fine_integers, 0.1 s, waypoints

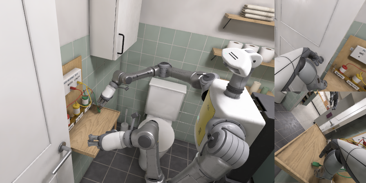R 717 -149 57, 38 7 -92, 3 100 9, 26, tips 14 21 134, 17 80 135, 6 47 80, -11 44 71. L 565 220 201, 62 -53 -57, -65 -76 0, 58, tips 13 -14 134, 26 -88 135, 7 -88 135, -11 -44 71. Base. Camera 340 728 790, 15 -84 -53, -96 -25 13
71672,-14876,5675,709,27502,1165,2571,1376,2137,13423,1672,7979,13545,629,4677,8026,-1074,4362,7112,56514,22037,20098,23768,-8738,12406,5794,1255,-1367,13375,2589,-8772,13528,697,-8789,13494,-1084,-4357,7147,0,0,0

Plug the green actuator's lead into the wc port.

72263,-14503,5035,-25,27362,1648,1772,1476,2737,13423,1672,7479,13545,620,4688,8047,-1074,4375,7132,56492,22036,20113,23826,-8695,12343,5786,1274,-1370,13377,2590,-8686,13510,695,-8730,13487,-1084,-4348,7104,-3,10,-4
